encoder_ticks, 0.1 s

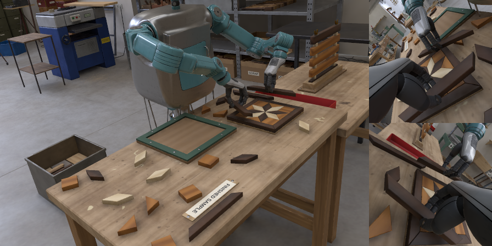R joints 94 25 -116 122 -139 42 -122, 356 12 71, 0 0 -100, 46 89 0, 21, tips 15 29 124, 22 65 125, 4 65 125. L joints 36 40 -28 107 78 -86 -44, 426 187 97, 0 0 -100, -12 99 0, 21, tips 15 -29 124, 21 -65 125, 4 -66 125. Torso joints 339. Base. Camera 1218 -1125 687, -66 62 -43, 72 69 -12
3120,2330,723,3432,462,2528,655,21,15,29,124,22,65,125,4,65,125,2457,2505,1734,3268,2939,1070,1547,21,15,-29,124,21,-65,125,4,-66,125,339,0,0,2048

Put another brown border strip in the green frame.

3120,2332,723,3432,462,2527,655,7,17,38,122,21,59,123,4,62,124,2457,2505,1734,3269,2939,1070,1548,7,16,-38,121,21,-58,123,4,-64,124,339,0,-1,2048
